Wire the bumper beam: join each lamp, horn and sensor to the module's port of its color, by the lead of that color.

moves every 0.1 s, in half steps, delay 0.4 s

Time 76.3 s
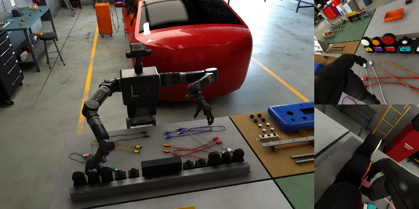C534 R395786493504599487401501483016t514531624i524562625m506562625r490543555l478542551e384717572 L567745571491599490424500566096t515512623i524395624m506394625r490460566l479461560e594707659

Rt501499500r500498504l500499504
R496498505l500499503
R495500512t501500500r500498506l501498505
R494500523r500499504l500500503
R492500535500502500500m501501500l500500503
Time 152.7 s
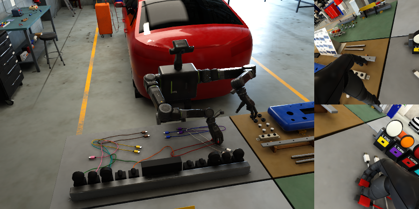C534 R598795572513599504534500406016t515530625i524560626m506561626r490540566l478539560e504740588 L641745582491599490425500566096t515512623i524395624m506394625r490460566l479461560e668707670

Rr500500497l501500497
R496502502t501511497r500500497
Rr500500497l500500498
R497500500r500500497l500500498
hold
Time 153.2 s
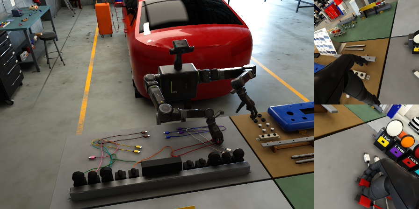C534 R598795572513599504535499406014t515533624i524561625m506561625r490540563l479539557e504740588 L641745582491599490425500566096t515512623i524395624m506394625r490460566l479461560e668707670

Rr499501498l500501498
hold
Rt501514495i499493498m500493497
R497494503t502522492i498489497m500489496r500502499l500501499e503506503
R496484502t503526490i498487496m500488495
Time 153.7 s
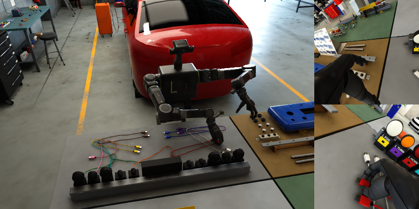C534 R598795572513599504535500406014t515533624i524561625m506561625r491540558l479539553e504740588 L641745582491599490425500566096t515512623i524395624m506394625r490460566l479461560e668707670

R494462501500502500500m499487494l500501499
R488438498498506499500i498487495r500501499
R471418494497516497500m499487494
R452406489497526497500
R433402484496538499500e471430481
R420404478496546499500e467428483
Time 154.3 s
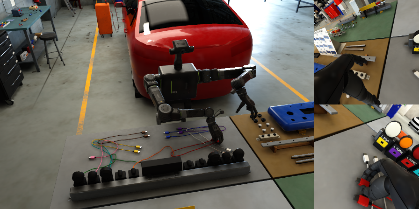C534 R598792572513599504534500406012t515534624i524561625m506561625r490542557l478541551e503739588 L641745582491599490425500566096t515512623i524395624m506394625r490460566l479461560e668707670

R405418473496550499500
R395440473497550500500e448452488
R383466468498550499500e438446490
R376484465501548498500e430448494
R372494464501548498500e423450499
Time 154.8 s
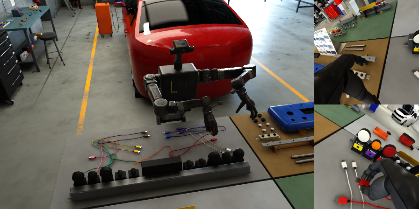C534 R585769568515599497508496400012t515533624i524560625m506561625r490543556l478541551e496725584 L641745582491599490425500566096t515512623i524395624m506394625r490460566l479461560e668707670

R372498464501550498500e427450504
R372498464501550498500e427446510
R370500463503550500500e428452515 Le500498503
R374498464501548498500e431460518
R372498464501548498500e432472519
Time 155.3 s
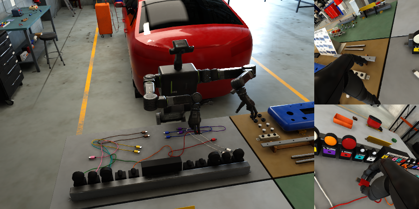C534 R555761559514598490465495406012t515533624i524560625m506561625r490543556l478541551e478712581 L641745582491599490425500566096t515512623i524395624m506394625r490460566l479461560e668707670

R372498464501548498500e431484521
R373496462498548499500
R372502464500550500500e440494523
R376496462500548497500e448484525
R382500454501544498500
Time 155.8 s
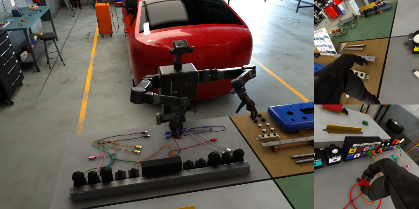C534 R522761549510598485428497431012t515533624i524560625m506561625r490543556l478541551e459701585 L641745582491599490425500566096t515512623i524395624m506394625r490460566l479461560e668707670

R387504442503538500500
R400514430506528502500
R419520422506518502500
R444532423506510502500
R468544432503504503500
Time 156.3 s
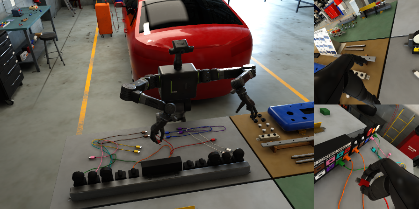C534 R490761538506598482406499467012t515533624i524560625m506561625r490543556l478541551e443699592 L641745582491599490425500566096t515512623i524395624m506394625r490460566l479461560e668706671

R492544447500498503500
R503536459
R506522474
R503510487
R502502494
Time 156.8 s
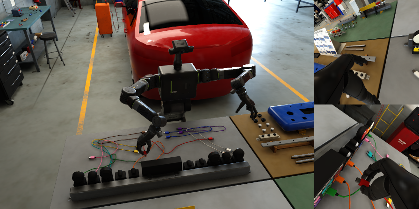C534 R470768520502599487401500483012t515533624i524560625m506561625r490543556l478541551e445705589 L641745582491599490425500566096t515512623i524395624m506394625r490460566l479461560e668706671

hold
hold
hold
hold
hold
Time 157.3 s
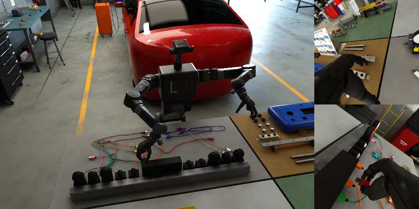C534 R471774513501599487402499482012t515533624i524560625m506561625r490543556l478541551e450709586 L641745582491599490425500566096t515512623i524395624m506394625r490460566l479461560e668706671

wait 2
R500498497500502500500
R502498488500504500500
R504500483501506498500
R505498478501506498500
R504498480
R503498484
R500498490
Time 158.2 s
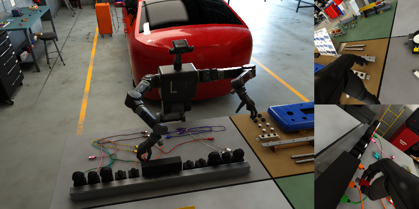C534 R472774511501599487401499484012t515533624i524560625m506561625r490543556l478541551e452710586 L641745582491599490425500566096t515512623i524395624m506394625r490460566l479461560e668706671

R501498493
Rt504526489i497487495
R501500496
hold
hold
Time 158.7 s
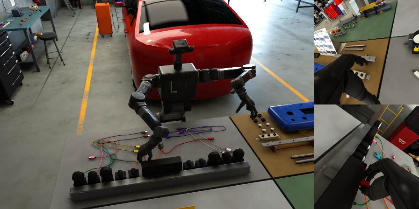C534 R472774507501599488401499486012t514533624i524560625m506561625r490543556l478541551e458712584 L641745582491599490425500566096t515512623i524395624m506394625r490460566l479461560e668706671

hold
R501500496496500499500
R502500494
R501500493
R501500493500498500500
R498500499
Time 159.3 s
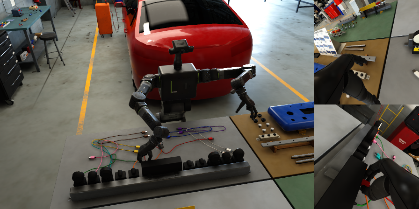C534 R472774506501599488401499486012t514534624i523561625m506561625r490543556l478541551e459712584 L641745582491599490425500566096t515512623i524395624m506394625r490460566l479461560e668706671

R499498502502500501500
R499498502
hold
hold
Rt504520493i499490497m500490496
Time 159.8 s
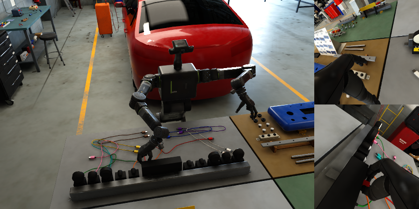C534 R473774506501599487401499486012t514534624i523561625m506561625r490543556l478541551e459712584 L641745582491599490425500566096t515512623i524395624m506394625r490460566l479461560e668706671

Rt501507498i500496499m500497499
Rt500499500i500501500m500501500
Rt500499500
Rt500499500i499502500m500502500
Rt500498500i500502500m500502500
Rt500497500i500504500m500504500
Ri500503500m500503500
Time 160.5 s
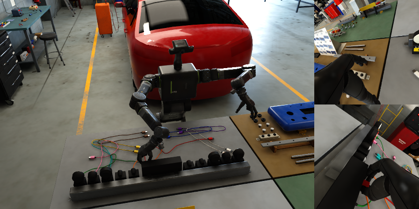C534 R473774506500599487401498486015t514532624i523562626m506562626r490543556l478541551e460712583 L641745582491599490425500566096t515512623i524395624m506394625r490460566l479461560e668706671

Ri500501500m500501500r500498502l500499502
Rt501499500r500499504l501498505
R497498503t501499500i501500500l500499504
R495500512r500499506
R495500522500498497500l500500502
R493500530r500499505
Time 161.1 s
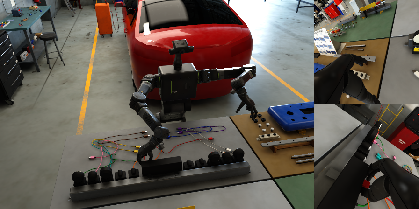C534 R473774506500599487401498486023t514529624i523566625m506566626r490542557l478541551e460712584 L641745582491599490425500566096t515512623i524395624m506394625r490460566l479461560e668706671

R492500538498498499500r500500502
R492500535r500500502l500500502
R494500529
R497500516
Rl501500501
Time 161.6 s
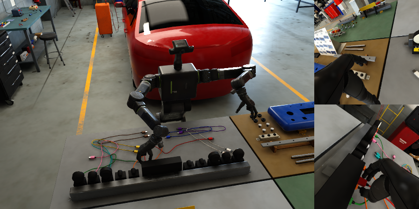C534 R472774509501599487401500485023t515528624i524566626m506566626r490540564l478540557e455711585 L641745582491599490425500566096t515512623i524395624m506394625r490460566l479461560e668706671

R499498502
hold
hold
R497498500t500504500i500495500m500494500
R497498497
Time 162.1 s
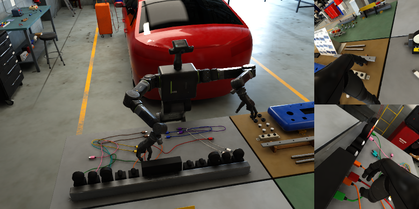C534 R471775515501599486401499485023t515528624i524566626m506566626r490540566l478540559e449710587 L641745582491599490425500566096t515512623i524395624m506394625r490460566l479461560e668706671

Rt500504500i500494500m500494500
Rt500504501i500494500m500494500
Rt500504500i500494500m500494500
R498498499t500504500i500494500m500494500
R499498494t500506500i500494500m500494500
R500498490t500505500i500494500m500494500
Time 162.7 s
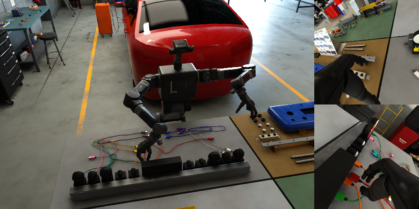C534 R471775514501599487401499485014t515531624i524561626m506560626r490540566l479540559e450710587 L641745582491599490425500566096t515512623i524395624m506394625r490460566l479461560e668706671

R503496487t500505500i500499499m500494499
R504496483498498499500t501508500i499499499m500494499
R507494479t503518494i497489496m499491495r500500499
R509494476t506532485i496482493m498484490r500500497l500500498
R509492476t508543476i494475489m497478485
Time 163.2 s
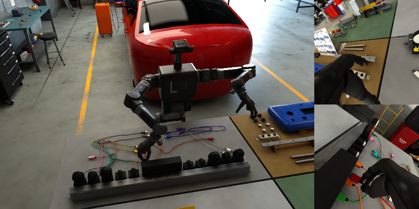C534 R471775513501599487401499485003t513536625i524554627m506552627r490540566l479540559e451710586 L641745582491599490425500566096t515512623i524395624m506394625r490460566l479461560e668706671

R508496481r500500497l500500497
R513494485t508542477i492480490r500500497
R510496490i493479489l501501498
R507498498r500500497l501501498
R506498502r500500497l500501498
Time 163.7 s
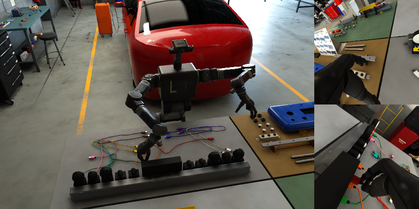C534 R470775512501599488401499485000t513537625i526550626m507551627r490540564l479540557e454711585 L640745583491599489425500566096t515512623i524395624m506394625r490460566l479461560e668706670

R506498502l500500498
Rr500501497l500500498
Rl500501498
hold
Rr499501499l500501499
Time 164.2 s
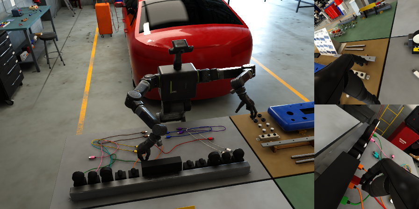C534 R471775511501599487401499485000t512538625i525551626m507551626r491540560l479541554e452711586 L640745582491599490425500566096t515512623i524395624m506394625r490460566l479461560e668706671

Rt507537481i494482492m497482489r499501500 L499500502500496500500t500495501i500509501m500506500
Rt504515493i499499498m499499496r500499502l500499501 L496502502500488500500t500489501i500514501m500511500
Rt503489499i500516500m499518499r500499506l501498506 L492506504500476500500t500489501i500514500m500512500
R504498498t503479500i501525500m499524499l501498507 L488510505500462500500t500487500i500511500m500512500
Rt502475501i499523499m499525500r500500504 L485512506500452500500t500488500i500512500m500512500
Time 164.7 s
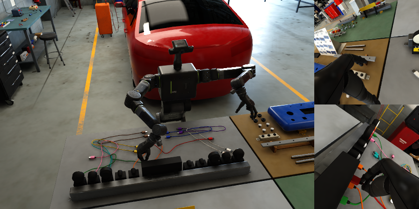C534 R471775512501599487401499485000t512538625i525551626m507551626r490541557l478542551e452710586 L640745582491599490424500566096t515512623i524395624m506394625r490460566l479461560e668706671

Rt500484500i499517498m500512500r500500502l500499503 L481514505500446500500t500487500i500506500m500512500
R498490506t500495500i499504499r500500502 L479514506500442497500t500494500i500505500m500506500
R497476513i500499500m501499500r500500502 L479514506501442498500t500496500i500503500m500505500
R493456528500498500500t500501500m500499500r500500502 L479516506500442500500t499500500i500501500m500501500e469468438
R489442545500492500500t500501500 L479516506500442500500t501486499i499507500m500507499r500500499l500500499e465460442
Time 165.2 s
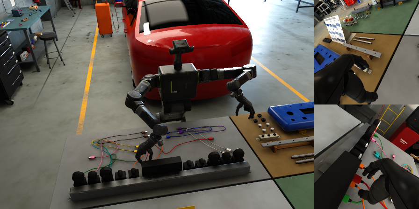C534 R472775511502599486401500484043t515519625i524576626m506576625r490540563l479540558e452710586 L638748583494599487408499540064t515494624i524417625m506413625r490460566l479461560e667704663

R483436564500482500500 L481514507498442499500t500499500i500501500m500502500r499500500l501500500e459454446
R477442575500468500500 L481514507500442500500t501489499i500506499m500506499r500500499l500500499e458458450
R473448579501456498500 L482514506500442500500t499504500i500498500m500499500r500500501l500500501e463478451
R472454581503448500500 L481516505500442500500i500498500e463482454
R472456578502444501500 L482516503500444500500e465486458
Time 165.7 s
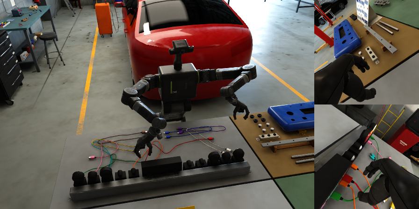C534 R470765518502599486402499480045t515517624i524576625m506577625r490540566l479539559e446706589 L633753584502599486401500488046t515483624i523422625m506421625r490460566l479461559e659697647

R472458578500442500500 L483514504500442500500t500503500e469494462
R473460576501444498500 L483516504500444500500
R477462575501446498500 L483516504500442500500
R480468562500456500500 L483516504500442500500
R486476543500468500500 L485516506500444500500
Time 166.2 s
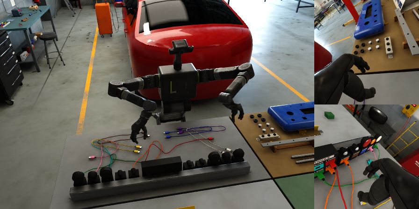C534 R464753538507599488419499441044t515517624i524576625m506577625r490540566l479539559e422700606 L629757585508599489420500440049t515485624i524421625m506421625r490460566l478461560e650689635

R494486523502482501500 L485516506500444500500
R500492510 L486518504500442500500
R502496504 L485518503499444502500
L486516504499448502500e498510493
L489512504500456500500
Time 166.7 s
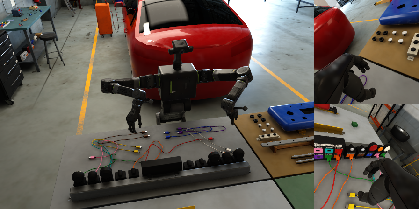C534 R458745553512599492448499415044t515517624i524576625m506577625r490540566l479539559e405706627 L624762586513599495460501408050t515486624i524421625m506421625r490460566l479461560e645693628

L492508504500468500500
L496504505500482500500
hold
hold
hold
